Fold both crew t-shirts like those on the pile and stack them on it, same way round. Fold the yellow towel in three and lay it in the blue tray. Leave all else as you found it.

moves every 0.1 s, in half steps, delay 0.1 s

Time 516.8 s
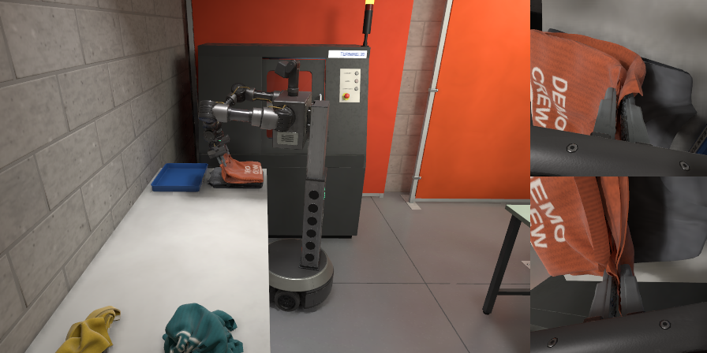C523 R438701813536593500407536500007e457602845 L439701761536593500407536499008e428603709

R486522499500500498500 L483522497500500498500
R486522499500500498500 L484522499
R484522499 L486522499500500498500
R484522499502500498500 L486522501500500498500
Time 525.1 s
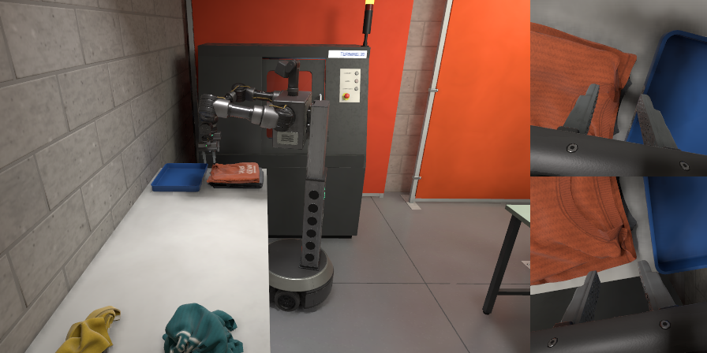C523 R417693813505600500400505499046e457601849 L417693760505600500400505499046e429595708

R514464501498500502500 L514466499500500502500
R514466499500500502500 L514466501500500502500
R514468499500500502500e510464510 L514466499500500502500e509470496
R514466499e511456504 L514466499
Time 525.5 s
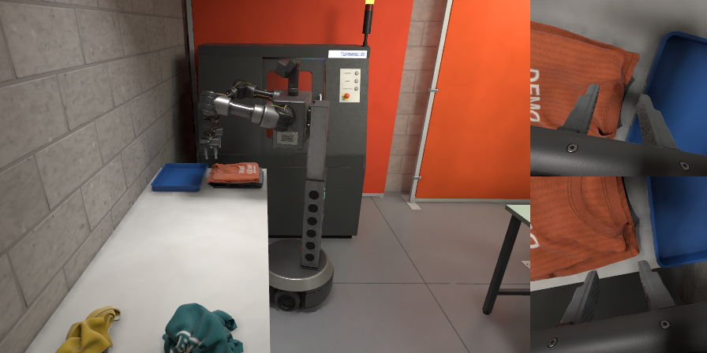C523 R419686813504600500400504500046e459596853 L420686760503600500400503499046e430590706

R516464499e512460508 L516466497
R518466499e510468510 L518466499500500500500
R518466499500500502500 L518468499
R520468498 L518468499498500502500
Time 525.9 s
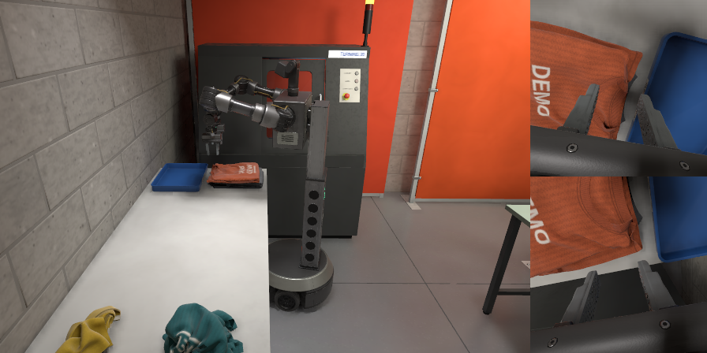C523 R422680813503600500400503499046e461589854 L423680760502600500400502499046e432584705

R520468498 L520468498
R520468498 L522468498
R520468496e514468508 L522468498
R522468496500500502500e517458505 L522468498500500502500
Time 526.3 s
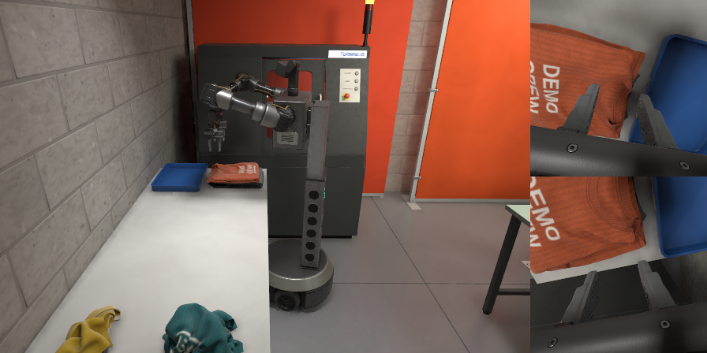C523 R426674813502600500400502500046e463585857 L427674760501600500400501499046e433580704

R524470498e518460507 L524470498
R526468497 L524470496
R524470498 L524470498
R524472496498500500500 L524472498500500500500
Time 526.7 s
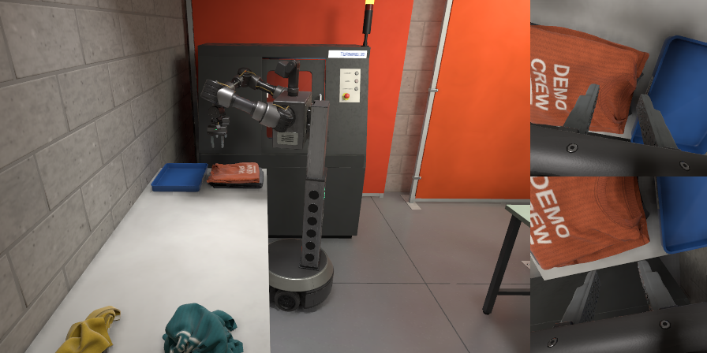C523 R430668812501600500400501500046e466578858 L431668759500600500400500499046e435576702

R522474496 L522474498
R518478497 L520480496
R514484497 L514484497
R508492499 L508490499
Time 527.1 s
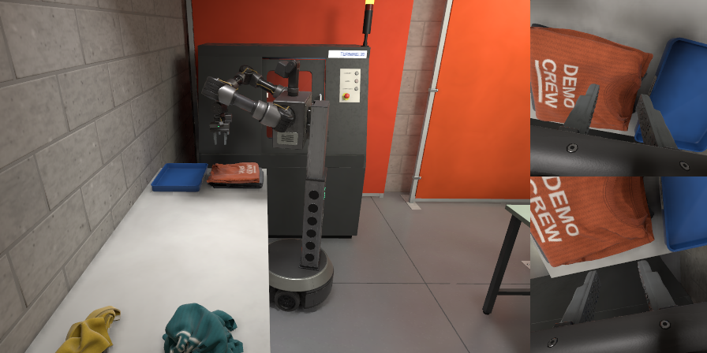C523 R434663811500600499400500500046e468574860 L435663759500600500400500499046e437572701

hold
R500500502
hold
hold
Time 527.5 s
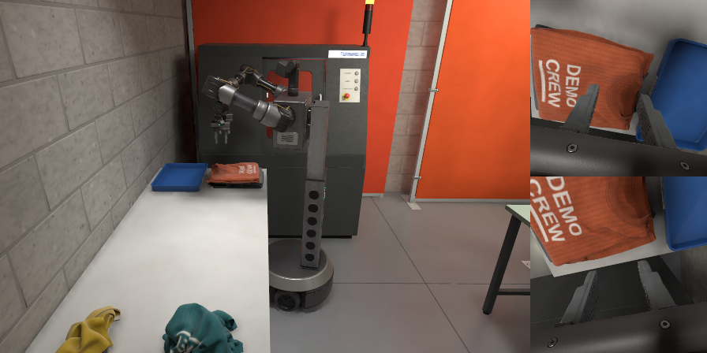C523 R435662811501600499400501500046e468573860 L436662759500600500400500499046e437571700

B500500503
B500500513
B500500527
R499500496 B500500542
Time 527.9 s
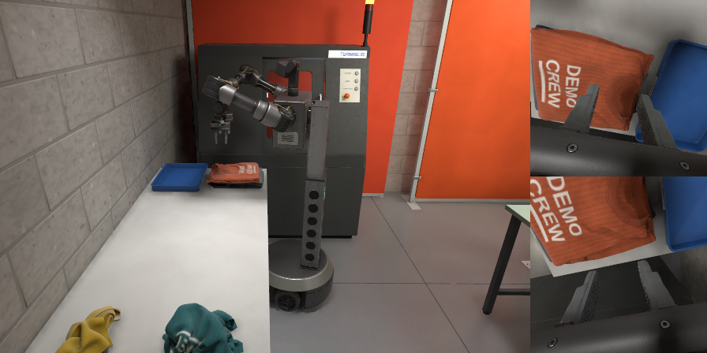C523 R434662809501600499400501497046e465573857 L436662756500600500400500497046e440571697

R499500492 L501500494 B500500554
L501500494 B500500565
B500500571
L502500498 B500500576
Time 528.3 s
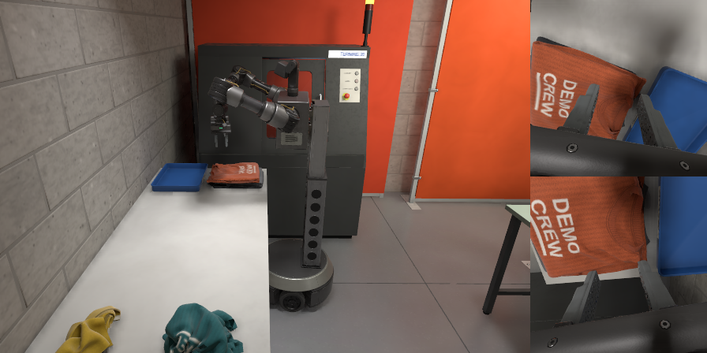C523 R429662788501600500402501481046e451573840 L440662737500600500402500481046e454571677

R502498500500500502500 B500500578
B500500576
B500500571
B500500563
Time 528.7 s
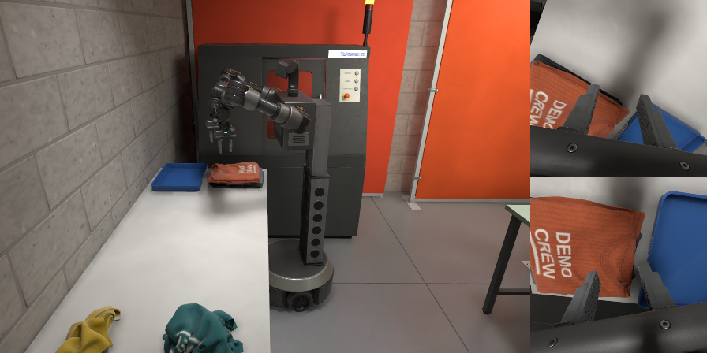C523 R427662764500600500407500462046e440573821 L448662715500600500407500462046e470572662

B500500552
R499500504 B500500541
R499500506 B500500527
L499500504 B500500512
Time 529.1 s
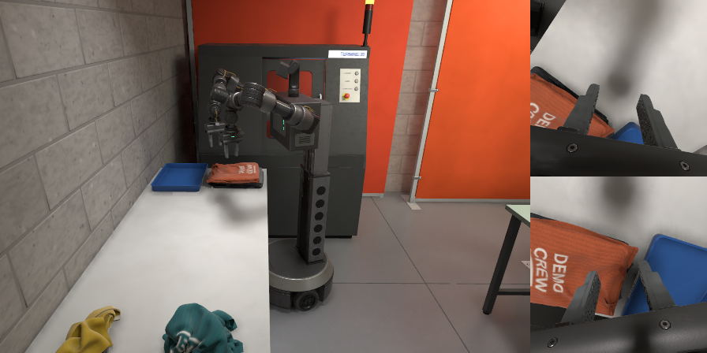C523 R430662743500600500414500448046e433573803 L457662699500600500415500448046e488572650

R499500506 L497500505 B500500503
B500500501
B500500503
B500500505
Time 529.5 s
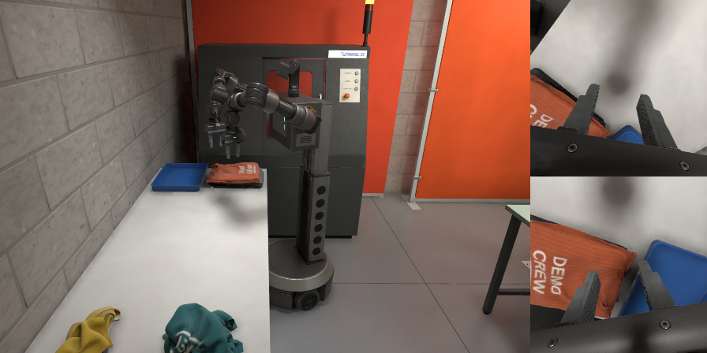C523 R430662742500600500416500446046e432573801 L459662697500600500416500446046e491572649

B500500507
R502500498 B500500508
B500500510
B500500511
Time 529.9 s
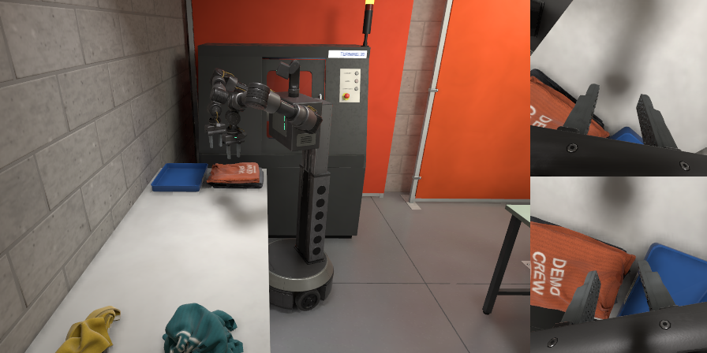C523 R431662739500600500417500445046e431573798 L460662695500600500417500444046e493572648

B500500513
B500500513
B500500515
B500500515
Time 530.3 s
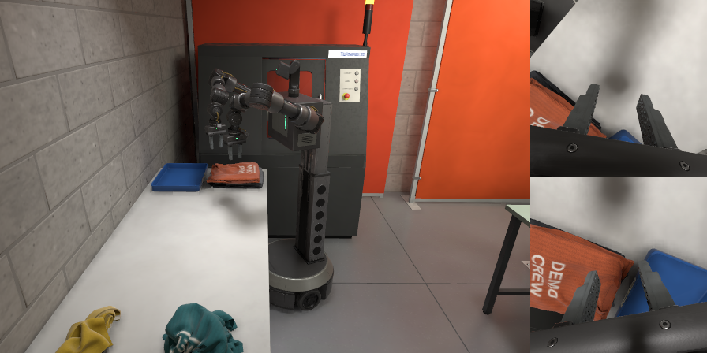C523 R432662735500600500419500442046e430573794 L463662692500600500419500442046e497572646

B500500517
B500500517
B500500518
B500500518
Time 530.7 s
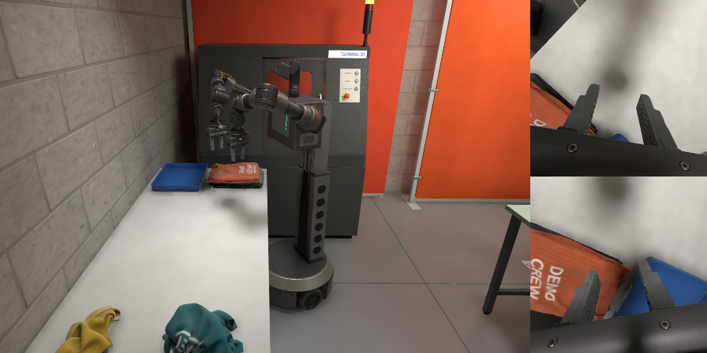C523 R433662729500600500421500438046e429573788 L466662688500600500422500438046e503572643

B500500518
B500500518
B500500519
B500500519
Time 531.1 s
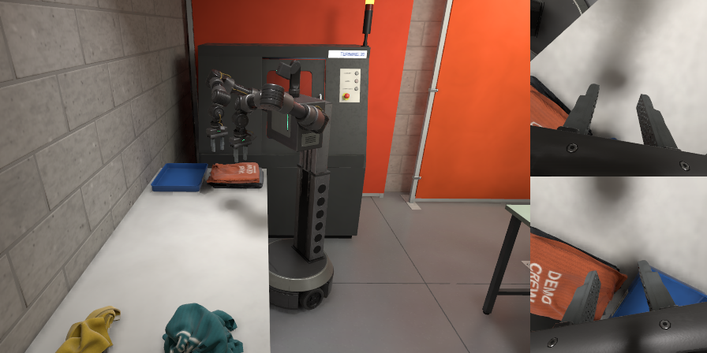C523 R435662723500600500425500434046e428573782 L470662684500600500425500434046e509572641

B500500518
B500500517
B500500517
B500500517
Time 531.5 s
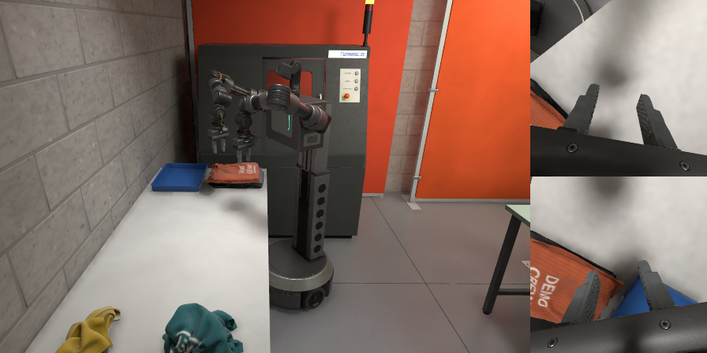C523 R438662717500600500428500430046e428573775 L475662679500600500429500430046e516572638

B500500516
B500500514
B500500513
B500500513
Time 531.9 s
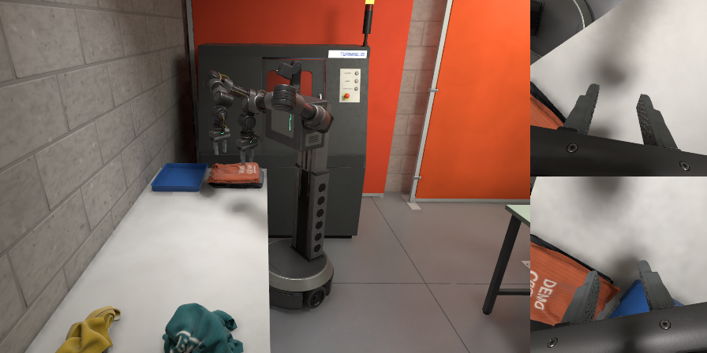C523 R440662712500600500432500427046e427573769 L479662676500600500432500427046e522572637

B500500511
B500500510
B500500508
B500500507
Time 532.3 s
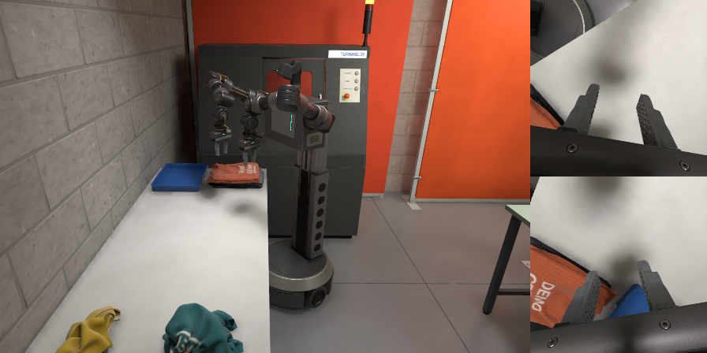C523 R442662708500600500434500425046e427573765 L482662673500600500434500424046e526572636

B500500505
B500500504
hold
hold
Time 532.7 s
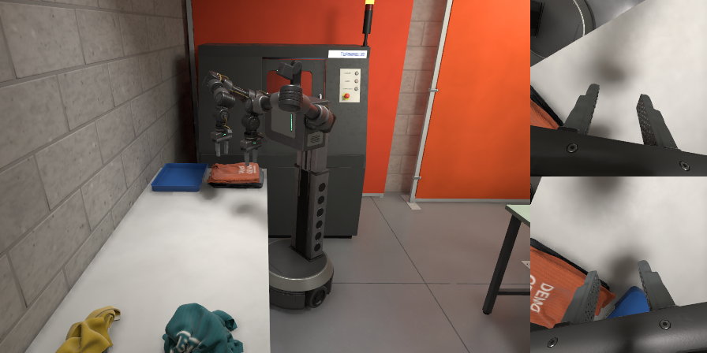C523 R443662706500600500435500424046e427573763 L484662672500600500436500423046e529572636

hold
hold
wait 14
B497500500
B487500500
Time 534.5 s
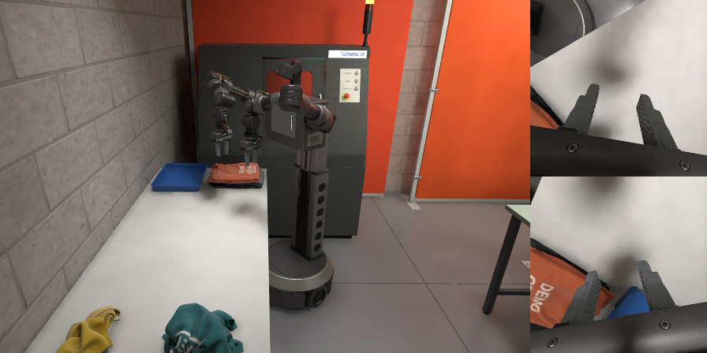C523 R443662706500600500435500424046e427573763 L484662672500600500436500423046e529572635

B472500500
B457500499
B448500499
B445500499
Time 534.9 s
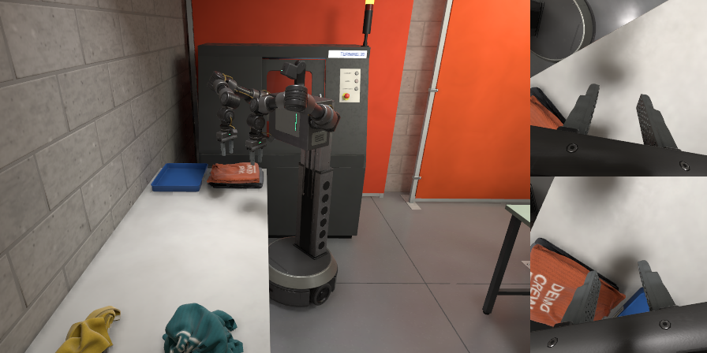C523 R452663713501600500435501424046e436573769 L493663679501600501436501423046e537572642

B450500500
B461500500
B476500500
B492500502
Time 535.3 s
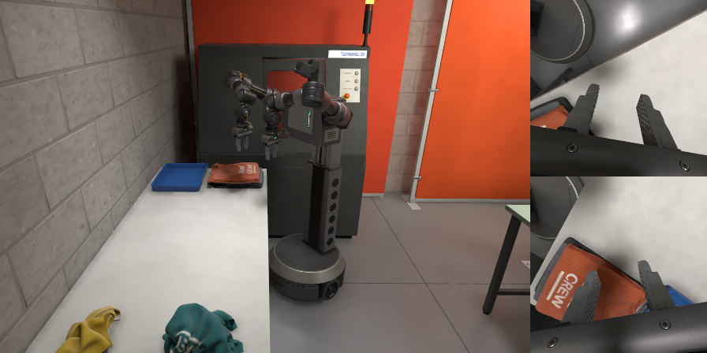C523 R470661726500600499435499424046e452573782 L510661693500600500436499423046e553572654

B500500509
B501500520
B500500532
R508496500 L508498500 B500500543
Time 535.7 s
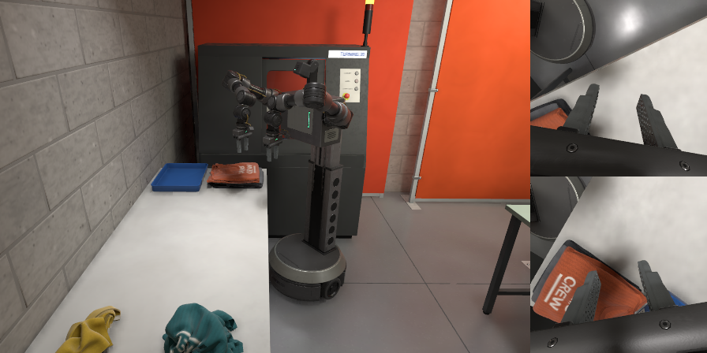C523 R471662722501600500438500421046e454573780 L512662689501600500438500421046e558572655

R508496499 L508498499 B500500554
B500500562
R499502496 B500500569
L500500500 B500500575
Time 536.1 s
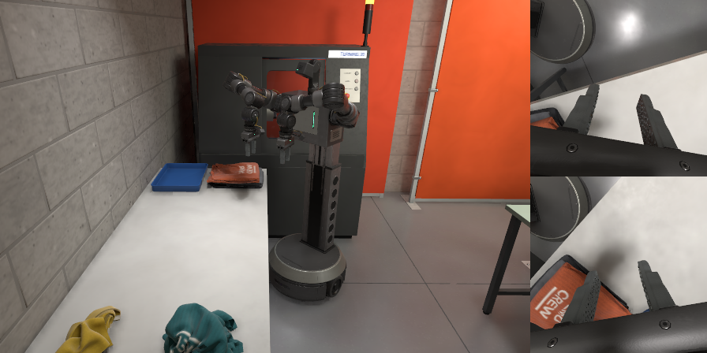C523 R484662705500600500451500413046e456573761 L530662680500600500452500412046e578572653

R502500500 B500500580
B500500582
B500500584
L502500500 B500500582
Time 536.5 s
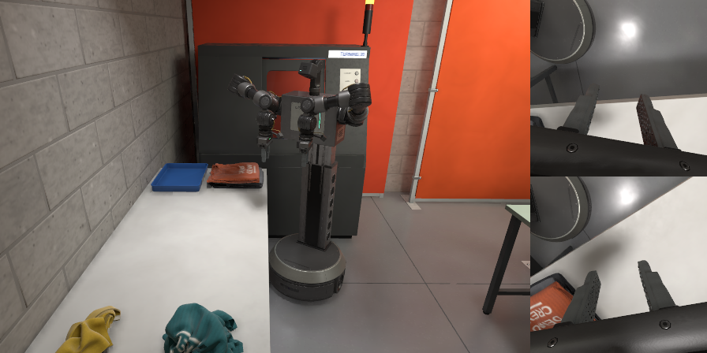C523 R505662685500600500473500404046e465573734 L556662672500600500473500404046e608572656

B500500578
B500500575
B500500569
B500500561
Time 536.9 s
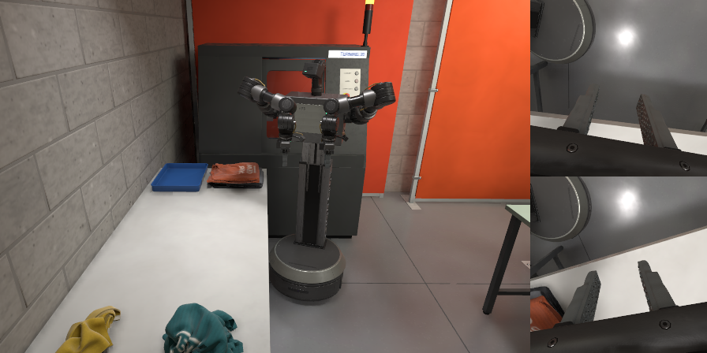C523 R530662671500600500495500400046e481573709 L582662669500600500495500400046e637572666

B500500552
L496500501 B500500542
R496500501 B500500531
B500500519
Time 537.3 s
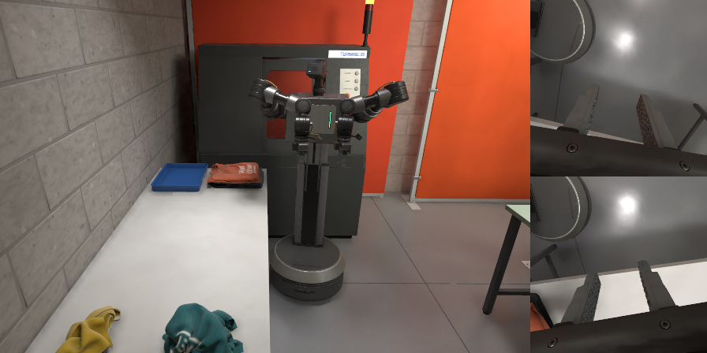C523 R547662665500600500509500400046e494573695 L599662671500600500510500400046e656572676

R494500503 L496498501 B500500508
B503500502
B507500500
L498500498 B512500499
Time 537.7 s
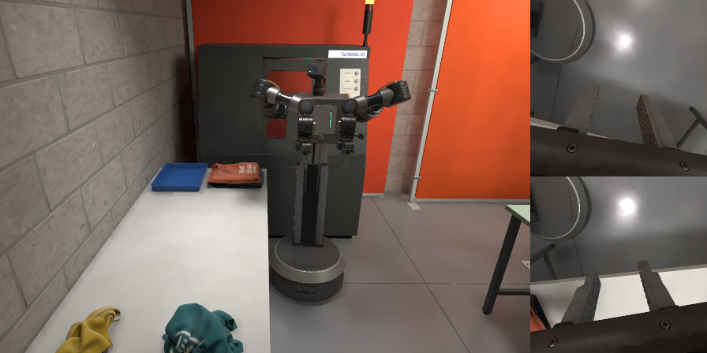C523 R549662664500600500512500401046e497573692 L602662671500600500512500401046e659572679

B517500499
B522500500
R499500496 B527500500
B532500500
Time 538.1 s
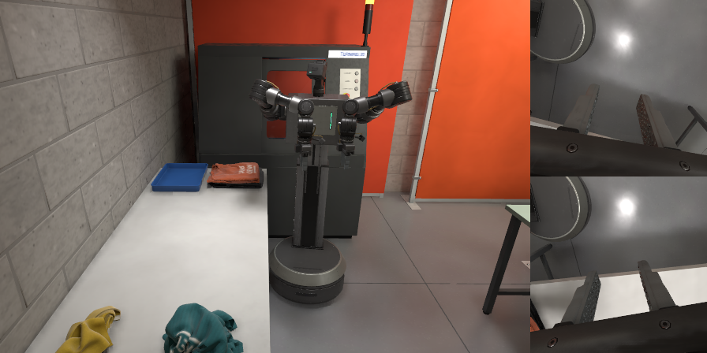C523 R548662657500600500512500401046e496573685 L601662663500600500512500401046e658572672

B537500500
B541500500
B546500500
B550500500
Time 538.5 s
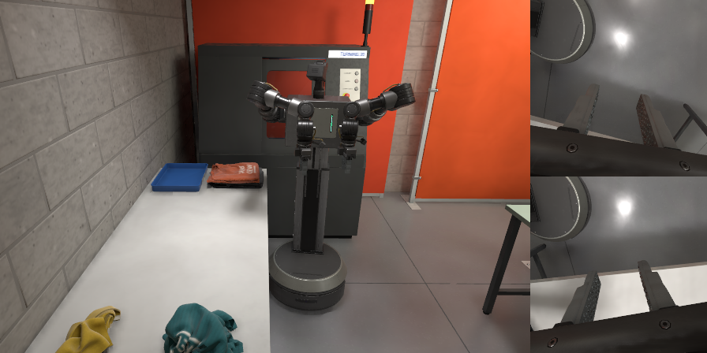C523 R547662641500600500512500401046e494573670 L599662648500600500512500401046e657572657

B554500500
B557500500
B560500500
B563500500
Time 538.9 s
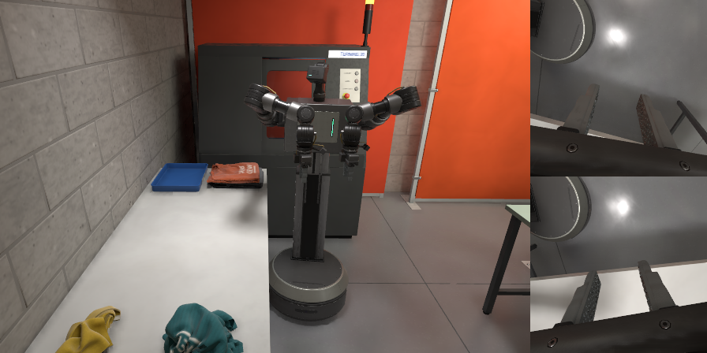C523 R544662618500600500512500401046e492573648 L596662625500600500512500401046e654572635

B566500500
B568500500
B570500500
B572500500
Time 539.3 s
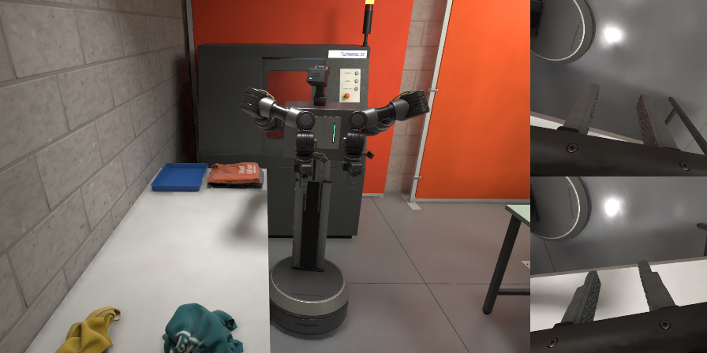C523 R541662590500600500512500401046e489573621 L593662597500600500512500401046e651572608

L500500500 B575500500
B575500500
B576500500
B577500500
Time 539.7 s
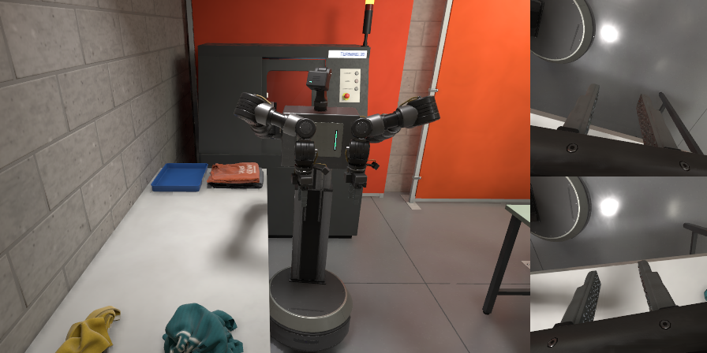C523 R538662560500600500512500401046e486573591 L590662566500600500512500401046e648572578

B577500500
B577500500
B577500501
B575500501
